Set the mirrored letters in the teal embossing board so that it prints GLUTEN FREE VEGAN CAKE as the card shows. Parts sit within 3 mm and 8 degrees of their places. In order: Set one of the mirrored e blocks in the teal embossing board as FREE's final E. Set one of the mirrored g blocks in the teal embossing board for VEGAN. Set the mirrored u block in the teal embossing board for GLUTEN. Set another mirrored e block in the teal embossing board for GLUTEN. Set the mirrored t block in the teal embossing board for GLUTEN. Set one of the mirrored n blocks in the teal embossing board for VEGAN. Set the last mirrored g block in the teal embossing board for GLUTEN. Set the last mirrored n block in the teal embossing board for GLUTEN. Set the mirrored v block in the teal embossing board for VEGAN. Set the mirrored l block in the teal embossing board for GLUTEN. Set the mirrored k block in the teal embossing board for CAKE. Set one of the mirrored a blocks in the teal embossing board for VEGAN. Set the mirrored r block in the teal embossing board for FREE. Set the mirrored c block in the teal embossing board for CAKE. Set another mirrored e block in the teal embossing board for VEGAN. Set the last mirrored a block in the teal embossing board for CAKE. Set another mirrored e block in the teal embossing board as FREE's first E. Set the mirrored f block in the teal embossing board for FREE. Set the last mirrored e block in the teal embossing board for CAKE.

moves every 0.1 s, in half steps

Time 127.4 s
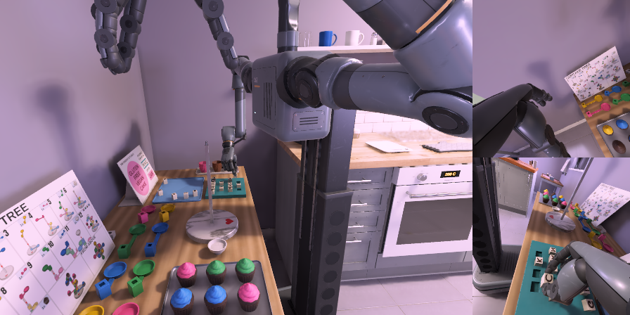C519 R492621546524597500469508405006t517530623i525560625m506545564r486543557e503487574 L484497321500600501597500524096t517513622i529394623m506393625r482393621e574509330

R532520502499488497500
R514526503
R504528500
R500518500
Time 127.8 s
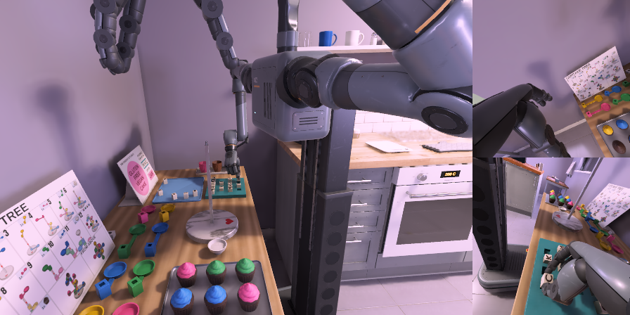C519 R495626546525597501472508404006t517530623i525560625m506545564r486543557e503492575 L484497321500600501597500524096t517513622i529394623m506393625r482393621e574509330

hold
hold
hold
R498502499500498500500
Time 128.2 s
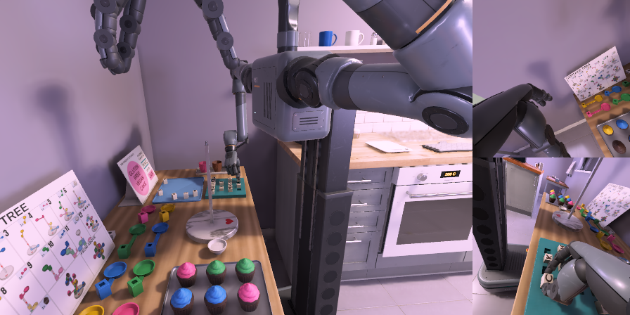C519 R495626546525597501473508404006t517530623i525560625m506545564r486543557e502492575 L484497320500600501597500524096t517513622i529394623m506393625r482393621e574509330

R497506501500496500500
R496508500
R498510499
R500510500
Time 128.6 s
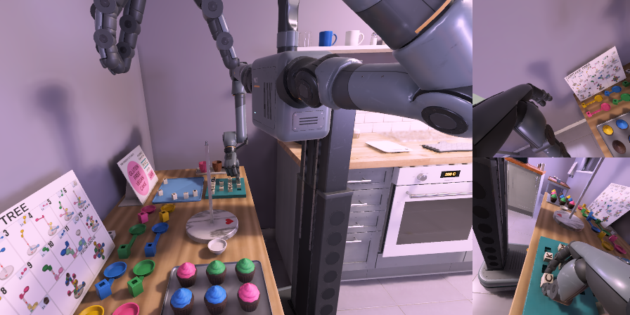C519 R495628546525597501474508404006t517529623i525560625m506545564r486543557e502494575 L484497321500600501597500524096t517513622i529394623m506393625r482393621e574509330

R500510500
R500508500
hold
hold
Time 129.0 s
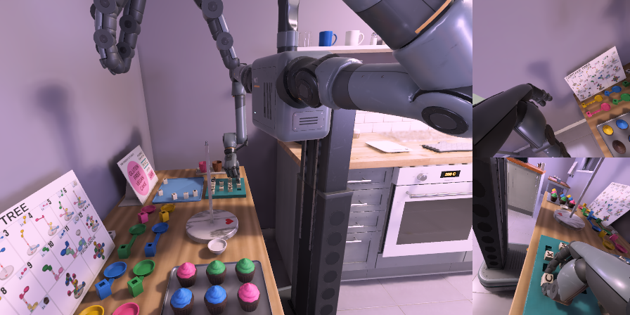C519 R495629546525597501474508404006t517529623i525560625m506545564r486543557e502496575 L484497321500600501597500524096t517513622i529394623m506393625r482393621e574509330

hold
R500502500t501506499i500494498
Rt501500500i500499500
R500502500t500499500i500501500
R500502500t500499500i500502500
